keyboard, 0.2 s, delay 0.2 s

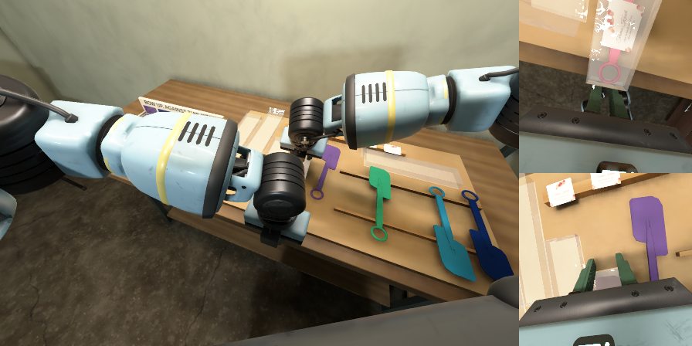R 129 404 425, 17 88 45, 93 0 -36, 37. L 34 418 173, 3 100 6, 93 0 -36, 14. Base. Head -8 49. Camera 438, 0 75 66, 100 0 0

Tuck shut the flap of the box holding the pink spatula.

R> s3
